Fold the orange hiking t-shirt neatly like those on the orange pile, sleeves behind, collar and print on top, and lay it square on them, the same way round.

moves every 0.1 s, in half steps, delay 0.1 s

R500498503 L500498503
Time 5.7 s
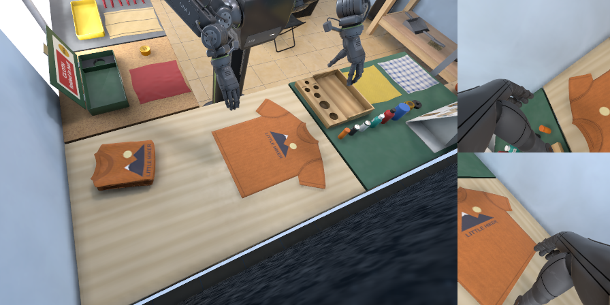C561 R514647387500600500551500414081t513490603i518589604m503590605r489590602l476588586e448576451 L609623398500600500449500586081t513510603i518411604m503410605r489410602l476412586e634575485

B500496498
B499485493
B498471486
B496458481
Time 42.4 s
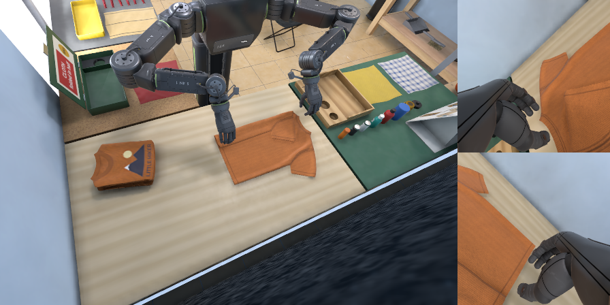C561 R514675363500600500541500409032t513517604i517561605m503562605r489562602l477564591e429630395 L598675401500600500459500591033t512483604i517438606m503438605r490438603l477436591e636624482

R505508483 L504510473
R509514476 L505516457
R512518470 L506518448
R513520466 L508520439
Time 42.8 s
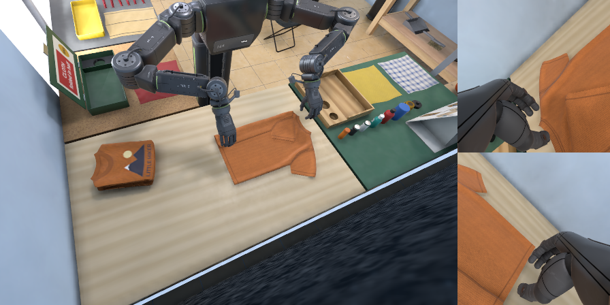C561 R515677360500600500541500409032t513517604i517561605m503562605r489562602l477564591e430631395 L599677396500600500459500591033t512483604i517438606m503438605r490438603l477436591e635625479

R515522461 L508522433
R516524457 L508524428
R519526454 L509526423
R519526451 L511526419e466510440
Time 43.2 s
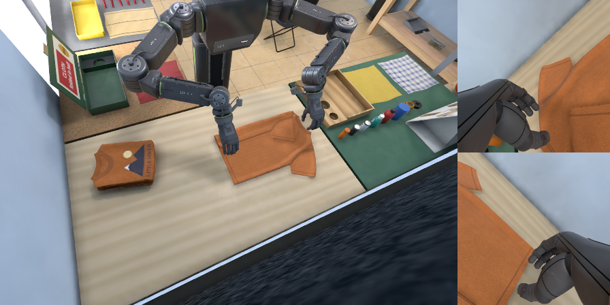C561 R518681353500600500541500409032t513517604i517561605m503562605r489562602l477564591e434633393 L601681384500600501459499591033t512483604i517438606m503438605r490438603l477436591e631627471

R519528451 L511528416
R519528451e538508486 L511528413
R519528451 L511528413
R520526453 L511528416
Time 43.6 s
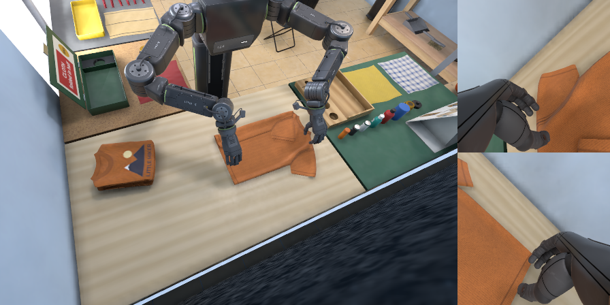C561 R521686345500600500541500409032t513517604i517561605m503562605r489562602l477564591e439635391 L602686370500600501459499591033t512483604i517438606m503438605r490438603l477436591e625629461

R520528453 L509528418
R519526454 L509526421
R516524457 L508524425
R515520461 L510522432
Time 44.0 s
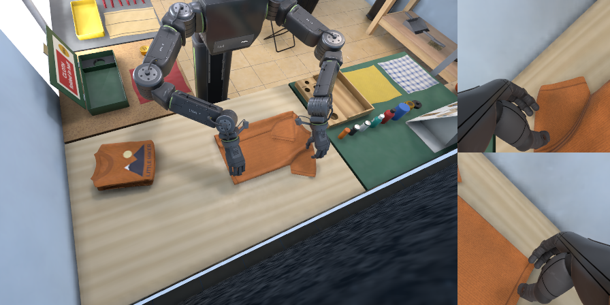C561 R525691336500600500541500409032t513517604i517561605m503562605r489562602l477564591e446637389 L604691355500600501459499591033t512483604i517438606m503438605r490438603l477436591e616633450

R513518466500502500500 L508520439
R512516470 L507516446
R512514476 L506514456
R507508484 L504508473
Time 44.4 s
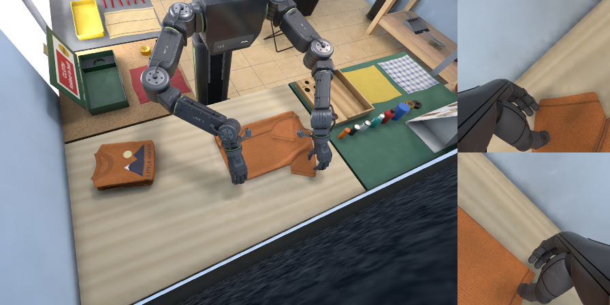C561 R527695330500600500540501409032t513517604i517561605m503562605r489562602l477564591e451639388 L606695345500600501459499591033t512483604i517438606m503438605r490438603l477436591e604637442

hold
L500500500499502499500
hold
hold
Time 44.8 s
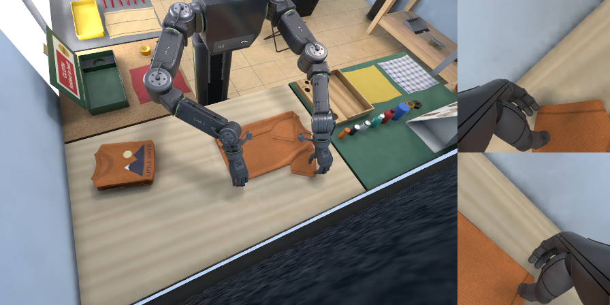C561 R528695329500600500541500409032t513517604i517561605m503562605r489562602l477564591e453639388 L606696342500600500459500591033t512483604i517438606m503438605r490438603l477436591e598638438

hold
R499504501t500501500i500501501m500499500r500498500l500497500 L499504504
R500510503t501509499i500497500m500497499 L499510504
R499518504500498500500t500502500i500499500m500498500 L499516504499498501500
R500520506t500506499i500496499m500498499 L499518504
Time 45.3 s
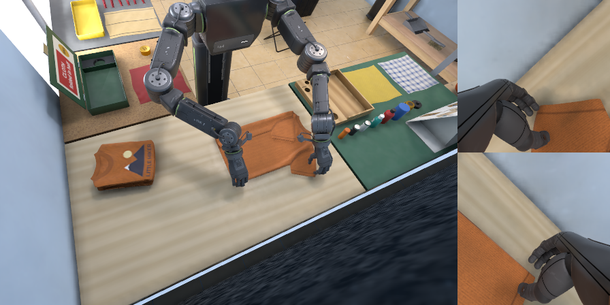C561 R528696328500600500540500409030t513519604i517561605m503561605r489560602l477562591e453640388 L606696342500600500460500591033t512483604i517438606m503438605r490438603l477436591e597639438

R497520506t499498500i500499500m500499500 L499518504
R499516504 L500516506
R499510504t500497501m500500501 L500512506
hold
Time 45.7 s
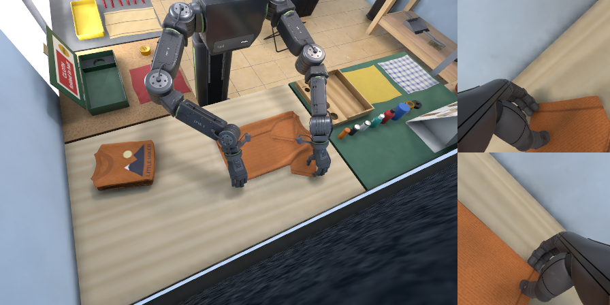C561 R527700329500600500541500409026t513521604i517559605m503559605r489560602l477561591e453641388 L606700342500600500459500591033t512483604i517438606m503438605r490438603l477436591e596641438

hold
R500500503
hold
hold
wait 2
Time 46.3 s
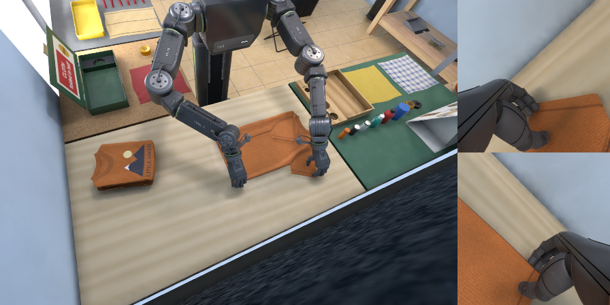C561 R527701329500600500541500409027t513519605i517559605m503559606r489560602l477561591e453642388 L606701342500600500459500591033t512483604i517438606m503438605r490438603l477436591e596641438

R502498504 L499496507
hold
L499496507
hold
hold
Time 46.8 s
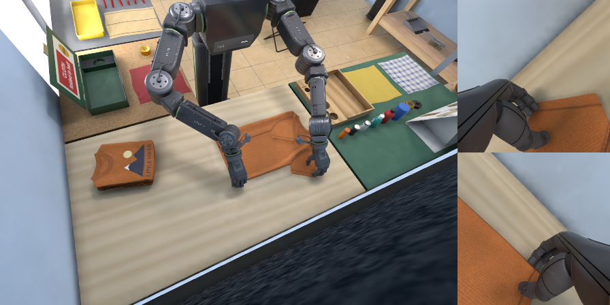C561 R528701329500600500541500409027t513519605i517559605m503559606r489560602l477561591e453642388 L606700342500600500459500591033t512483604i517438606m503438605r490438603l477436591e596641438

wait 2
R500502503 L499502504
R500504503 L499504504
R500506503 L499506504
R501506501 L500506506
R501506501 L500508506
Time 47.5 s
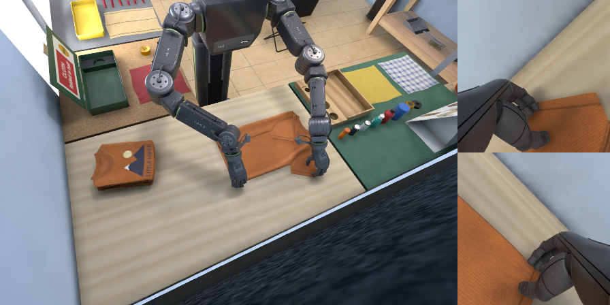C561 R528701329500600500541500409027t513519605i517559605m503559606r489560602l477561591e454642388 L606701342500600500459500591033t512483604i517438606m503438605r490438603l477436591e596641438

hold
Rm500501499 L500506503
hold
Li501501499
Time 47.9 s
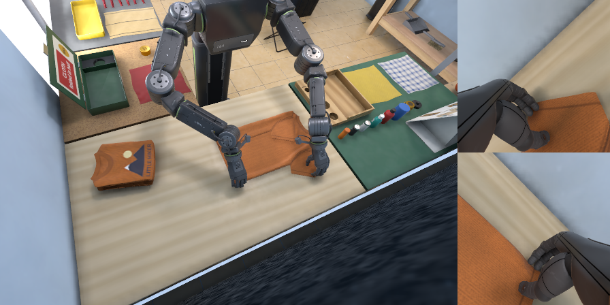C561 R528701329500600500541500409027t512519605i517559605m503559605r489560602l477561591e454642388 L606701342500600499459501591032t512483604i517438606m503438605r490438603l477436591e596642438

hold
Rm500500501
Rt501500500 Lt500499500
hold
R500504503499500499500 Lm501499500
hold
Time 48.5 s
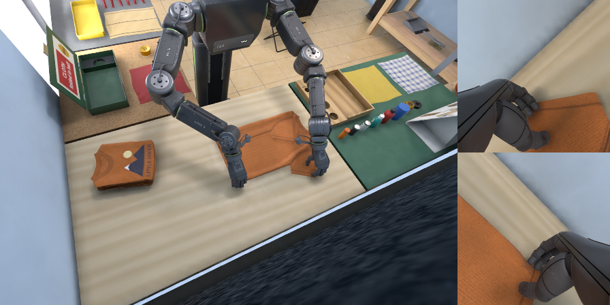C561 R528701329500600500541500409027t512519604i517559605m503559605r489560602l477561591e454642388 L606701342500600499459500591032t512483604i518439605m503439605r490438603l477436591e595642438

Li499500501
Rt501500500
Rt501502500i500498500m500497500r500497500l500497500 Lt500497501i499501501m500502501r500504500l500504500
Rt500504500i500496500m500494500r500495500l500495500 Lt500495500i500505500m499504500r500506500l500506500
Ri500496500r500495500l500495500 Li500506500m499505500l500506500
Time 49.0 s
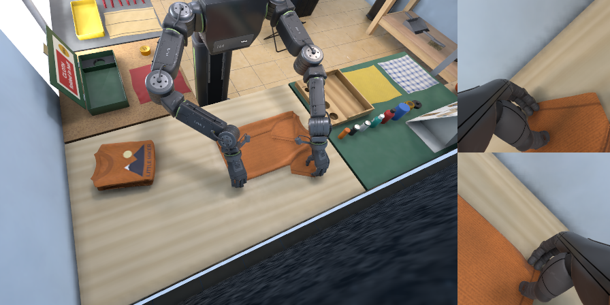C561 R528701329500600500541500409026t512520604i517559605m503559605r489559602l477560591e454643389 L606701342500600499459500591032t512483605i518439606m504439605r490439603l476437591e595642438

Rt500504500i500496500m500494500r500495500l500495500 Lt500493500i500507500m500505500r500506500l500506500
Rt501505500i500496500m500494500r500495500l500495500 Li500506500m500505500r500506500l500505500
Ri500496500m500494500r500495500l500495500 Lt500495500i500506500m500505500r500506500l501505500
Rt501505500i500495500m500494500r500495500l501495500 Lt500493499i500507499m500505500r500506500l501505500
